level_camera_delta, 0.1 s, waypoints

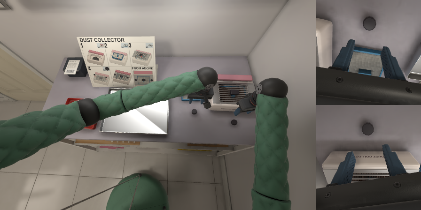R 374 661 255, 0 100 0, -99 0 -15, 50. L 164 681 328, 1 100 0, -100 1 8, 48. Base. Camera 775, -5 91 42, 100 6 0

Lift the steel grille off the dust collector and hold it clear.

R500484546500511500514 L499470517501499500500 B500500500
